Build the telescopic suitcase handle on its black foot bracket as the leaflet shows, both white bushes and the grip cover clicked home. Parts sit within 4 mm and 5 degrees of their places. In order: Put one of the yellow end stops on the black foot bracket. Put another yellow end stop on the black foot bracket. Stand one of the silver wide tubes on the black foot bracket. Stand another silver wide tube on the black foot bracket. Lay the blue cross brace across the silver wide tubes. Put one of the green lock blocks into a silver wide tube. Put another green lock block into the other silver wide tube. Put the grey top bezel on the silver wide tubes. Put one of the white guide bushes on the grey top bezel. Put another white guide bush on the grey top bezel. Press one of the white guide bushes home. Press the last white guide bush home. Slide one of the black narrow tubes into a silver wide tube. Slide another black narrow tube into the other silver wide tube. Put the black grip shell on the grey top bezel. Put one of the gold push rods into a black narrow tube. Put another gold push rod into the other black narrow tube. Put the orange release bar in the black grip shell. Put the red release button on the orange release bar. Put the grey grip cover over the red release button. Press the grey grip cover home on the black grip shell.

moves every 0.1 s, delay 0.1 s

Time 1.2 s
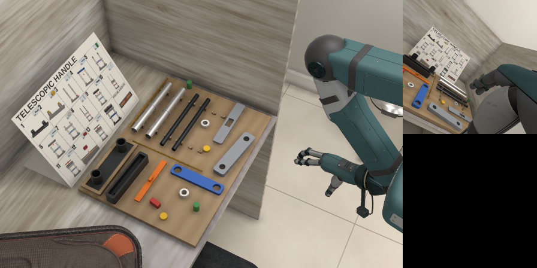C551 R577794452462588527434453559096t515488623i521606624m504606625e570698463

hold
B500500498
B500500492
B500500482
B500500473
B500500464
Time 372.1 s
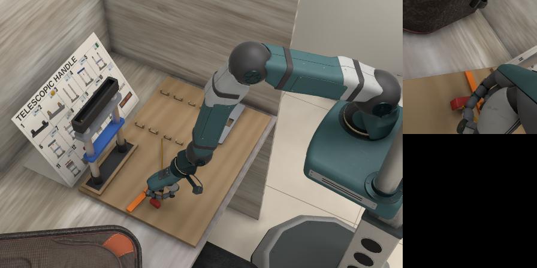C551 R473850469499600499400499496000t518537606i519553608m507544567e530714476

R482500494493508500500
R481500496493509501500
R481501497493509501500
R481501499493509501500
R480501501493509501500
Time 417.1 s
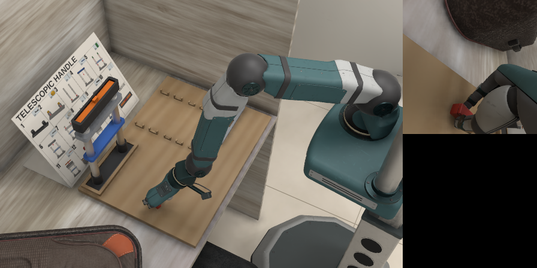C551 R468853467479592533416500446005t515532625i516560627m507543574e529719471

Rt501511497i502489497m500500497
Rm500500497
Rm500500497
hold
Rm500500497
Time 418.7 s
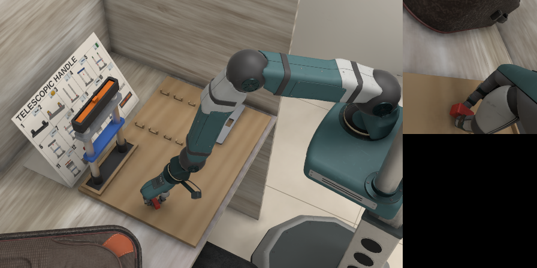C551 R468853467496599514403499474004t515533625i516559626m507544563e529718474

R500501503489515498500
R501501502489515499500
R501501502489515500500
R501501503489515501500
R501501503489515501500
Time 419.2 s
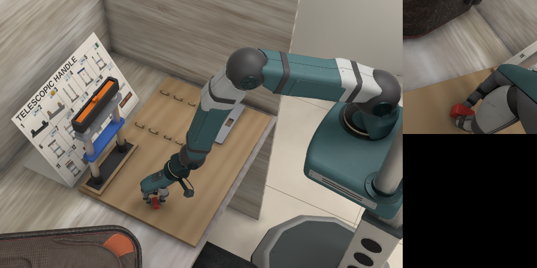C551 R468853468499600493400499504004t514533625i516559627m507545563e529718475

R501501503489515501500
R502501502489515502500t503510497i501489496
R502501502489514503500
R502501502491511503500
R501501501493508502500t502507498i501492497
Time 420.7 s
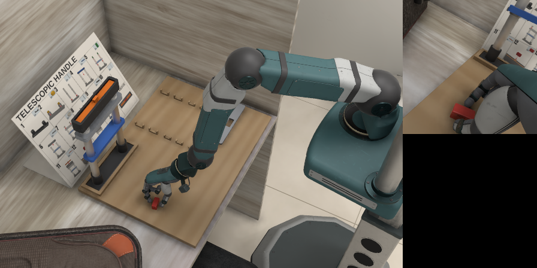C551 R468853468488594469407500538012t515528624i515566625m507543570e528720477

Rt500504500i500495500
Rt500504500i500495500
Rt500502500i500499500
Rt500503499i500496499m500500499
Rt501507497i502492497m500500497
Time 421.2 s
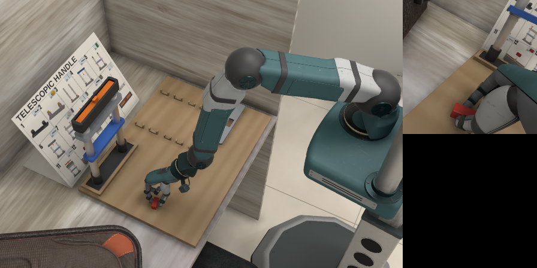C551 R468853468488594469407500538005t515533625i515561626m506543574e528720477

hold
Rt501508498i502491498m500500497
Ri501492498m500500497
Rm500500497
Rm500500497
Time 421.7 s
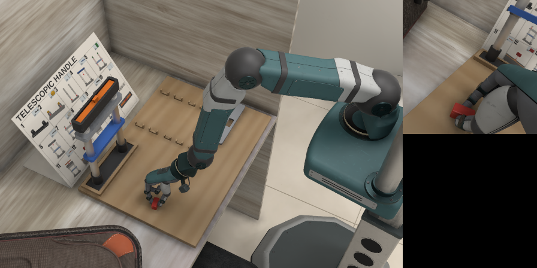C551 R468853468488594469407500538004t515533624i516560626m506543570e528720477

hold
Rt501509498m500500497
hold
R500497500m500500497
R500493500
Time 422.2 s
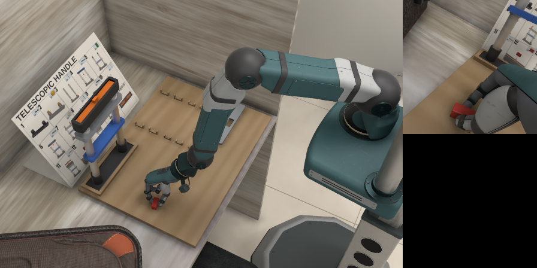C551 R468853468488594469407500538003t515533624i516560626m506544566e528720477

R499484502m500501497
R497474505
R492463509500501499500
R490456512500502498500
R487451516500503497500
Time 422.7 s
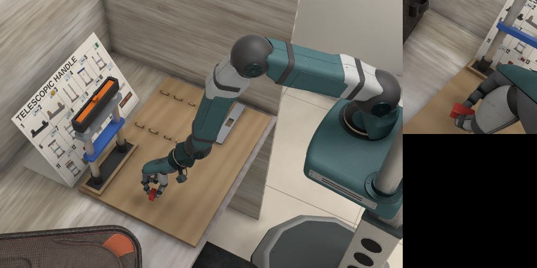C551 R466840471488595470408500539004t515533625i516560626m506544563e531711478

R486448519500503496500
R484446519500503497500
R484447519500503497500
R484447520500504498500
R484447521499504498500
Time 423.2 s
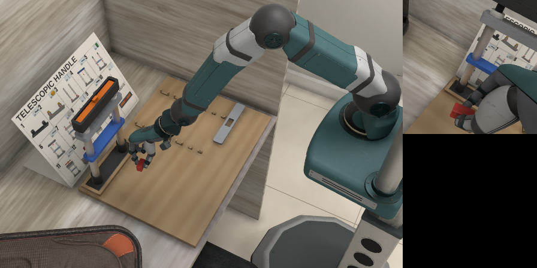C551 R459814480491595471410505544004t515533625i516560626m506545563e541693483

R483447521499505498500
R483448520499505498500
R483448520499505499500
R484448521499505499500
R482450522499504498500
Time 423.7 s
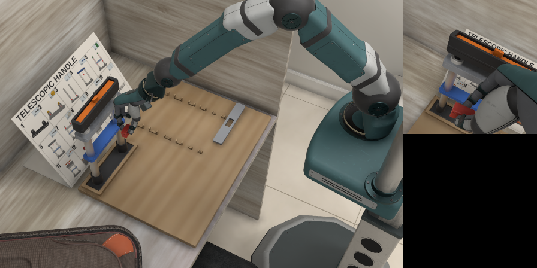C551 R451790489491595470414508551004t515533625i516560626m506545563e551683486

R478454524500504496500
R473461526500503494500
R470468527500502493500
R472479525500501494500
R477489520501500495500
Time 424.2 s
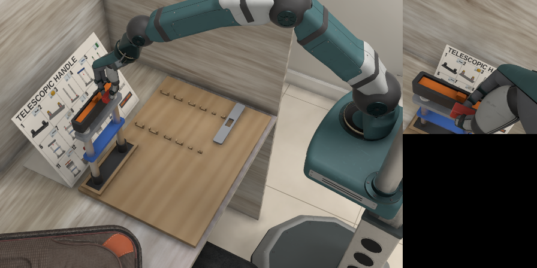C551 R440768501496595469419515556004t515533625i516560626m506545563e549684490

R486497513500500497500
R494501506
R499502502500500500500
hold
hold
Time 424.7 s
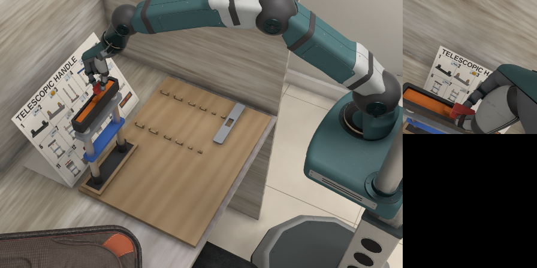C551 R433765507501595469420519556004t515533625i516560626m506545563e543692493

hold
R496501498
R493503495
R490506493500499500500
R489507492
R492506494500499501500
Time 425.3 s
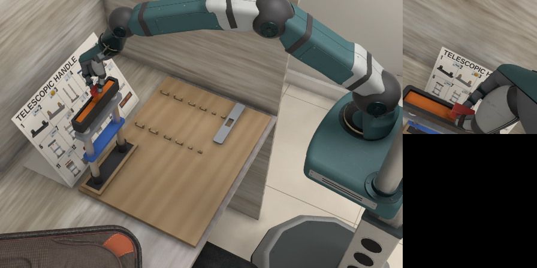C551 R431767506502595469419519556004t515533625i516560626m506545563e541695492

R497505497t502508497m500501500
R501505499
R502504500
R502503500
R503502500500500501500
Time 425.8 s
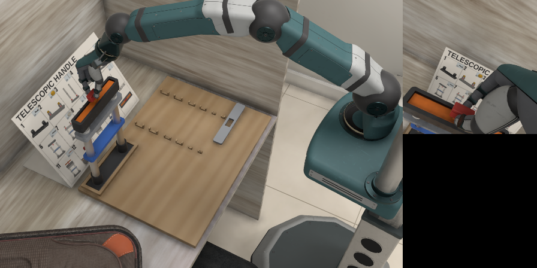C551 R429769504501595469419519555004t517533624i516560626m506545563e540697492

R502502500501500504500
R502502500501500506500
R501503500502500508500
R502503500502500508500
R502502500502500507500
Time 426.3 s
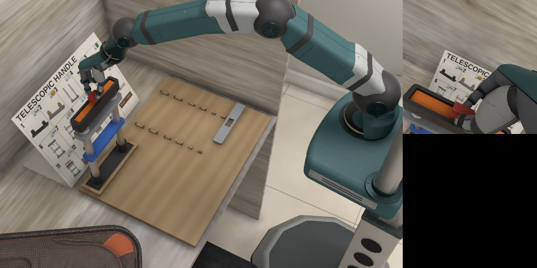C551 R430771504494595471417512555004t517533624i516560626m506545563e542693491

R502500500501500506500
R501500500
hold
hold
R501500500500500501500
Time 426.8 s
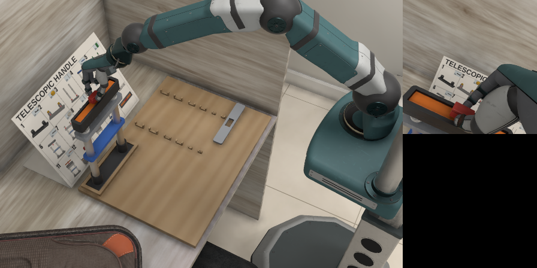C551 R430771504486595472417504555004t517533624i516560626m506545563e545690491

R501500500501499502500
R501501500501499503500
R501501500501499503500
R502501500501499504500
R502501500502499505500
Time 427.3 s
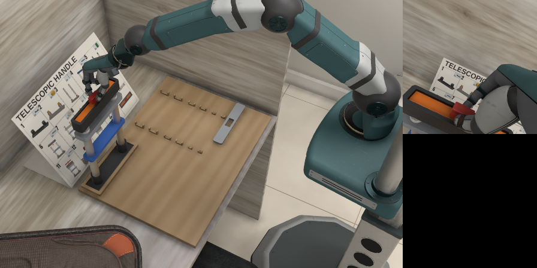C551 R430772504483595473416500554004t517533624i516560626m506545563e546689491

hold
R500500500501500502500t500506499i501494498
R500500500500500501500t500502500i500498500
Rt500499500i500501500
Rt500497500i499503500
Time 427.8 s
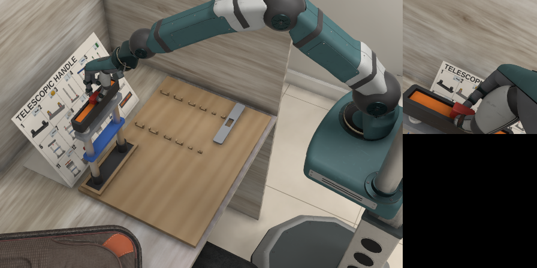C551 R431772504478594475416495553005t517533624i516560626m506545563e547687491

Rt500495500i500505500
Rt499493500i499507500m500498503
Rt499496500i499505500m500499504
Rm500500506
Rm500500504
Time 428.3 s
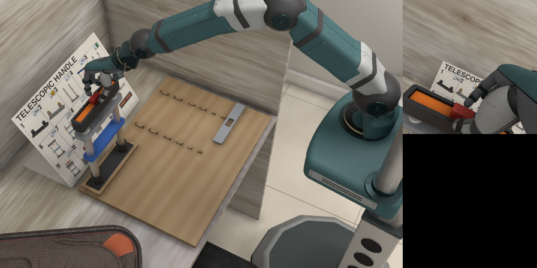C551 R431772504478594475416495553014t516526624i515567626m506544565e547687491

Rm500498505
Ri500499499m500498504
Rm500500505
Rm500500502
Rm500501502
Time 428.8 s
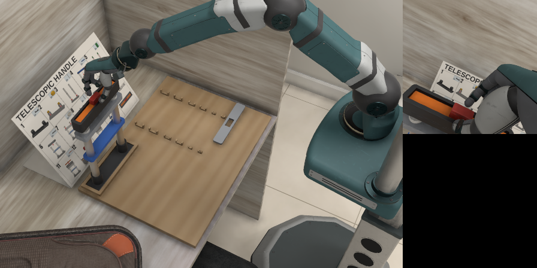C551 R431772504478594475416495553014t516526624i515567625m506542572e547687491

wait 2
R500496500
R500491500
R500484500
R500480500
R500482500
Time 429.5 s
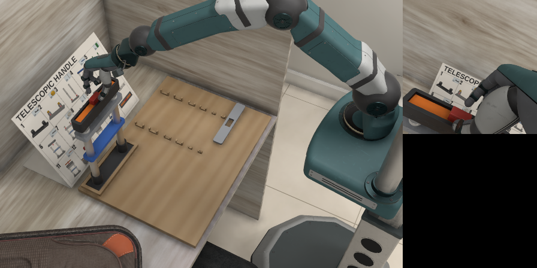C551 R431769504478594475416495553014t516526624i515567625m506543574e548686490

R500487500
R500494500
hold
hold
hold
Rt500499500i500502501
